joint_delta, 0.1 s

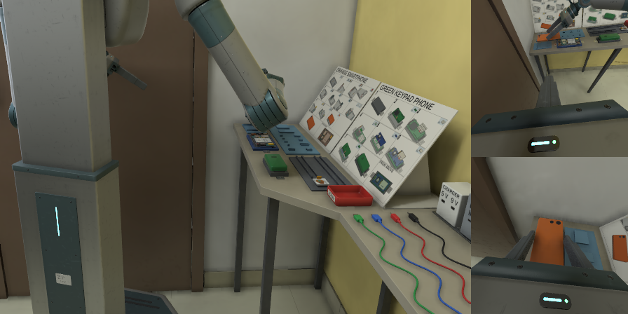R joints -5 36 0 105 -129 44 -18, 604 -387 82, 76 29 -59, 35 -94 -1, 77. L joints -5 0 -4 137 46 -95 138, 429 28 189, 35 -74 -57, -90 -43 0, 0. Torso joints 915. Base. Camera -1044 -644 470, 93 19 -33, 22 -98 4

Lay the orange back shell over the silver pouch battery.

R383529557560535461491497 L500500500499500500500500 B500500500
